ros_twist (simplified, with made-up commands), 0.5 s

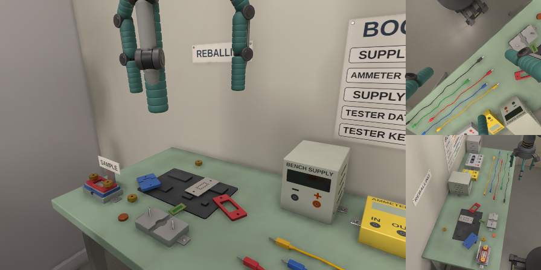R 477 -213 343, 0 0 -100, 0 100 0, 128. Base. Camera 287 -393 384, 74 59 -31, 61 -79 -4

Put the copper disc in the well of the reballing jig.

twist: {linear: {x: 0.000, y: 0.000, z: 0.000}, angular: {x: 0.00, y: 0.00, z: 0.00}}
gripper: {position: 0.128}
cmd_vel: {linear: {x: 0.056, y: 0.000}, angular: {z: 0.000}}
